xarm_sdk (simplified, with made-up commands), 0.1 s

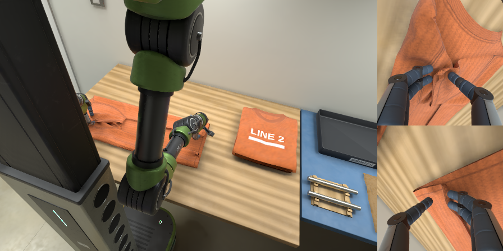R 410 -240 41, 44 1 -90, -85 33 -41, 28, tips 0 -23 146, 12 23 147, -12 22 147. L 280 264 53, 26 0 -97, 87 43 23, 28, tips 0 24 145, 12 -22 146, -12 -22 147. Base. Camera -317 -394 843, 67 19 -72, 33 -94 6
right.set_servo_cartesian([410.2, -240.4, 41.4, -155.2, 8.8, -107.2])
right.set_gripper_position(191)
right.move_thumb(0.0, -23.2, 145.7)
right.move_index(11.5, 22.5, 146.9)
right.move_middle(-11.5, 22.0, 146.8)
left.set_servo_cartesian([280.1, 263.8, 52.8, 166.5, 6.1, 114.8])
left.set_gripper_position(192)
left.move_thumb(0.0, 23.7, 145.4)
left.move_index(11.5, -21.8, 146.2)
left.move_middle(-11.5, -21.9, 146.6)
base.move(0.0, 0.0, 0.0)

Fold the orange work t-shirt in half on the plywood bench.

right.set_servo_cartesian([406.2, -240.2, 53.2, -157.3, 8.3, -107.5])
right.set_gripper_position(220)
right.move_thumb(0.0, -25.1, 145.7)
right.move_index(11.5, 24.2, 146.9)
right.move_middle(-11.5, 24.5, 146.8)
left.set_servo_cartesian([279.8, 263.7, 64.2, 167.8, 5.5, 115.0])
left.set_gripper_position(222)
left.move_thumb(0.0, 26.1, 145.4)
left.move_index(11.5, -24.5, 146.3)
left.move_middle(-11.5, -24.5, 146.6)
